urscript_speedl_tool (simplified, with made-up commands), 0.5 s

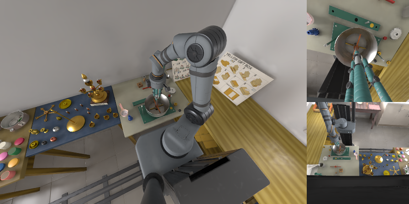R 26 611 435, 0 100 0, 13 0 99, 28. Base. Head -22 58. Camera 822, 0 85 53, 100 0 0

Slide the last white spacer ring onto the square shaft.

speedl(in_tool([-0.006, -0.004, 0.051, 0.00, 0.01, 0.00]), a=5)
rq_move(212)
set_base([0.000, 0.000, 0.000])
set_head([0.00, 0.00])
